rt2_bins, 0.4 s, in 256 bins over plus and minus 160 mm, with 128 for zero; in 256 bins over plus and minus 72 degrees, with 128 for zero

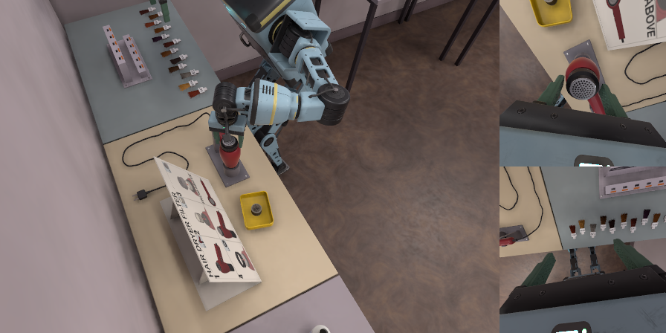R 422 -92 385, 0 0 -100, 0 -100 0, 110. L 438 412 190, 0 0 -100, 74 -68 0, 67. Base. Camera 748 1063 1165, -27 -46 -84, -85 52 -1

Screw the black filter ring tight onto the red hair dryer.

0 128 128 128 128 128 128 0 128 128 128 128 128 128 208 128 128 128
